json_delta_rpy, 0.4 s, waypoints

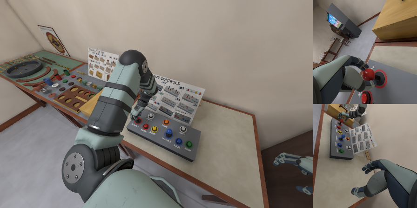R 392 -259 1133, 0 1 -100, 65 76 0, 53, tips 13 6 105, 20 72 105, 5 72 105, -8 34 55. L 363 392 917, 0 1 -100, 97 -24 0, 37, tips 13 -14 105, 20 -64 105, 6 -64 105, -8 -33 55. Base. Head 36 49. Camera 117 44 1519, 53 39 -76, 59 -81 0

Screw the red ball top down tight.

{"right": {"position": {"x": 0.0, "y": 0.7, "z": 0.1}, "thumb": {"thumb_x": -0.1, "thumb_y": 0.1, "thumb_z": 0.0}, "index": {"index_x": 0.0, "index_y": 0.2, "index_z": 0.0}, "middle": {"middle_x": 0.0, "middle_y": 0.2, "middle_z": 0.0}, "ring": {"ring_x": 0.0, "ring_y": 0.0, "ring_z": -0.3}}, "left": {"position": {"x": -0.3, "y": 0.4, "z": -0.1}, "rotation": {"roll": -0.2, "pitch": 0.0, "yaw": -9.9}, "grip": 0.34, "thumb": {"thumb_x": 0.0, "thumb_y": -4.0, "thumb_z": 0.0}, "index": {"index_x": 0.0, "index_y": 5.6, "index_z": 0.0}, "middle": {"middle_x": 0.0, "middle_y": 5.1, "middle_z": 0.0}, "ring": {"ring_x": 0.0, "ring_y": 0.0, "ring_z": 0.1}}, "base": {"forward": 0.0, "left": -0.1, "turn_left": 0.0}}
